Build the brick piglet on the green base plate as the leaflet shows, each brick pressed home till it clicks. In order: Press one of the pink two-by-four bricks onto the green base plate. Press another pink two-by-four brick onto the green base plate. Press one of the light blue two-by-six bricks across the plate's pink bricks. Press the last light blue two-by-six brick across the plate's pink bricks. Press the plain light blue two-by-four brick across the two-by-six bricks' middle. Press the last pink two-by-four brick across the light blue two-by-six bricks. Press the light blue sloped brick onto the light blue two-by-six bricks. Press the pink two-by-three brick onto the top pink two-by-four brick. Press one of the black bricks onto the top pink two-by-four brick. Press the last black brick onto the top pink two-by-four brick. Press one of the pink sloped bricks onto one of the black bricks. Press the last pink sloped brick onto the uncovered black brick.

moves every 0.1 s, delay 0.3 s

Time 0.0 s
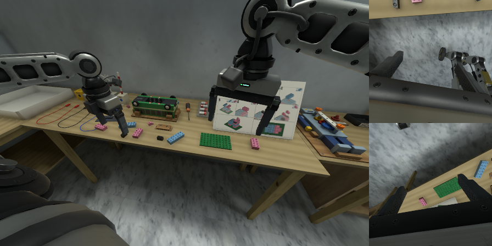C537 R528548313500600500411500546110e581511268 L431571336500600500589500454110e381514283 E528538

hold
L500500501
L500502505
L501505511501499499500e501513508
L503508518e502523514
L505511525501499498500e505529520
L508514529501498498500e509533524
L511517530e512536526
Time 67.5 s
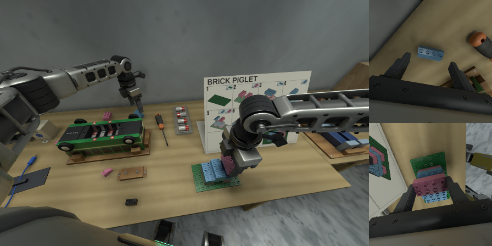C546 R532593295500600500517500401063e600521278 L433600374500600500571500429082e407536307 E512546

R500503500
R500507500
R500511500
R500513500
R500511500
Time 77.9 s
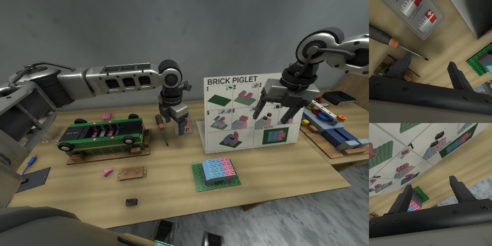C546 R567571325501600500597499476078e610516267 L484590334500600499567499426078e415535311 E512546

L454503528500484500500
L452503525500484500500
L450503522501484500500e481497488
L449503519501484500500e481496487
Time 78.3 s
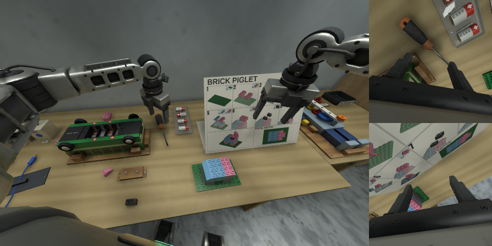C546 R567571325501600500597499476078e609516267 L463592350500600499584500446078e404535306 E512546

L448502516500484500500e483496488
L447503513500484501500
L447503512500484501500
L446503511500484500500
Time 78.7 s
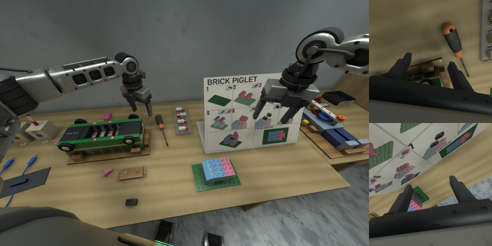C546 R567571325501600500597499476078e610516267 L441593358500600500595500468078e396534300 E512546

L446503510500484500500
L447503510500484500500
L447505510500484501500
L450508510501485501500
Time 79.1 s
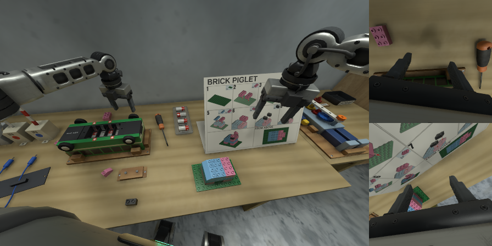C546 R567571325501600500597499476078e610516267 L418594363500600499600500491078e391534296 E512546

L462513508501488500500
L476515504500491500500
L489510502500495501500
hold
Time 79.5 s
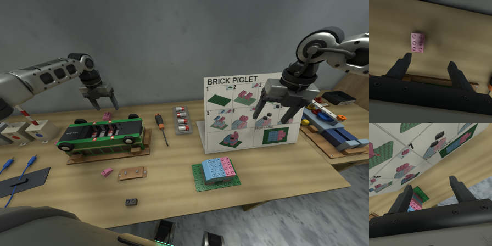C546 R567571325501600500597499476078e610516267 L396597367500600500599500514078e391535295 E512546

L500501500
hold
hold
hold
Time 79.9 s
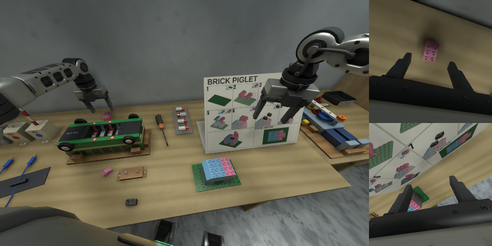C546 R567571325501600500597499476078e609516267 L392600368500600500598500520078e391536296 E512546

L500505500500500500472e501498502
L499512500
L499518500
L500522499
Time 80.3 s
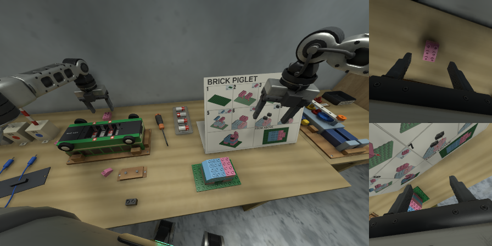C546 R567571325501600500597499476078e610516267 L392600368500600500598500520078e391536296 E512546

L501520500
L501515500
L500508500
hold
